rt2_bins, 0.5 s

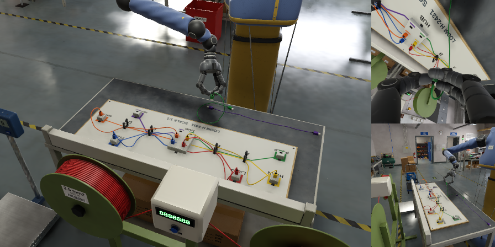R 638 -254 243, 63 11 -77, -43 87 -23, 0, tips 0 -13 160, 15 -1 156, -15 17 162. Base. Camera 1975 -196 1184, -76 -10 -64, -13 99 0

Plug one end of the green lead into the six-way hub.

0 168 127 95 158 134 69 255 128 129 128 128 128 128 128 128 128 128 128 128
